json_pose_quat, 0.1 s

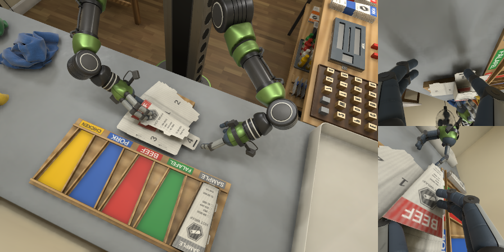R 513 296 85, 5 96 -28, 59 20 78, 35, tips 0 -54 146, 12 -1 140, -12 -2 139. L 420 508 43, 2 -50 -87, 98 -17 12, 90, tips 0 54 146, 12 -52 147, -12 -52 147. Base. Camera 722 564 676, -40 -21 -89, -59 80 7
{"right": {"position": [0.513, 0.296, 0.085], "rotation": [0.168, -0.261, -0.757, -0.575], "gripper": 0.035, "thumb": [0.000, -0.054, 0.146], "index": [0.012, -0.001, 0.140], "middle": [-0.012, -0.002, 0.139]}, "left": {"position": [0.420, 0.508, 0.043], "rotation": [0.207, 0.749, 0.610, -0.152], "gripper": 0.090, "thumb": [0.000, 0.054, 0.146], "index": [0.012, -0.052, 0.147], "middle": [-0.012, -0.052, 0.147]}, "base": [0.000, 0.000, 0.000]}

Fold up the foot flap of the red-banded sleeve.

{"right": {"position": [0.511, 0.295, 0.081], "rotation": [0.166, -0.261, -0.758, -0.574], "gripper": 0.045, "thumb": [0.000, -0.064, 0.144], "index": [0.012, 0.000, 0.140], "middle": [-0.012, -0.003, 0.139]}, "left": {"position": [0.420, 0.500, 0.032], "rotation": [0.221, 0.692, 0.650, -0.222], "index": [0.012, -0.053, 0.147], "middle": [-0.012, -0.053, 0.147]}}
